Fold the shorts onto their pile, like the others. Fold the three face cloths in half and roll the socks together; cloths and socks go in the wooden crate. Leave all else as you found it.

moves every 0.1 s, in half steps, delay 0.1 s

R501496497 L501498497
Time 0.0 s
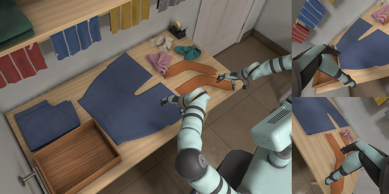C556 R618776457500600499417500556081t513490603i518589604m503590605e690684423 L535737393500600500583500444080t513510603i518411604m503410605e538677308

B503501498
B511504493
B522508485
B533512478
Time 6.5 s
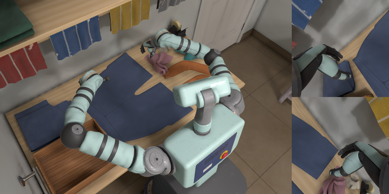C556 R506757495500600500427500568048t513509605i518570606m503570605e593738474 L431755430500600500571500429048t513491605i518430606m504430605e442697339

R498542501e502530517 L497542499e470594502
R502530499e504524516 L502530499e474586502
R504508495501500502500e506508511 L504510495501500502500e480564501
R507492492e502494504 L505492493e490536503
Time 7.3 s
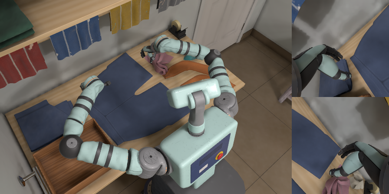C556 R506765495500600500427500568048t513509605i518570606m503570605e595742478 L431762429500600500571500429048t513491605i518430606m504430605e435721339

R503498501 L502500504
R508498503 L505498506500502500500 B500500503
R516496505500502500500 L511496512 B499501506
R521496509500504500500 L515496519502504499500 B498501509
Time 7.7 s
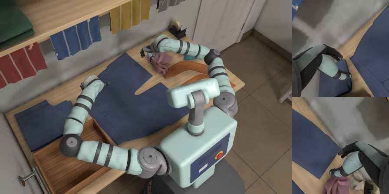C556 R506765496500600500427500568048t513509605i518570606m503570605e595742478 L431763430500600500571500429048t513491605i518430606m504430605e435721339

R527498513500506500500 L515496524502506499500 B498502512
R532498517500506500500 L518498531501506502500 B498502514
R535498520500506500500 L520498539501506502500 B497502516
R539498523500508500500 L525498543500508500500 B496503519
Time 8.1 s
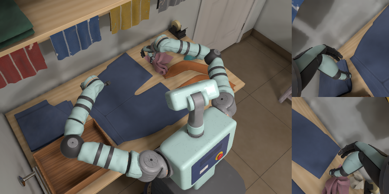C556 R506765496500600500427500568048t513509605i518570606m503570605e595742478 L431763430500600500570500429048t513491605i518430606m504430605e436721339

R544496524500508500500 L528496544500508500500 B496503520
R546494523500508500500 L526496545500508500500 B496503521
R548496527500510500500 L528498549502508499500 B496503522
R546498528500510500500 L528498549502508499500 B496503522
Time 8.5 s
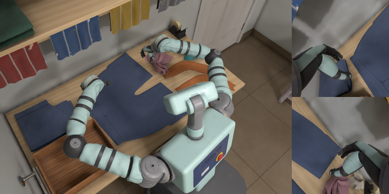C556 R506765495500600500427500568048t513509605i518570606m503570605e596741477 L432763430500600500571500429048t513491605i518430606m504430605e438722339

R545498526500508500500 L527498547501510502500 B496503521
R544498524502508499500 L526498545501510502500 B497502521
R541496522502508499500 L525496543500508500500 B497502520
R538496521500506500500 L521496541500506500500 B497503518
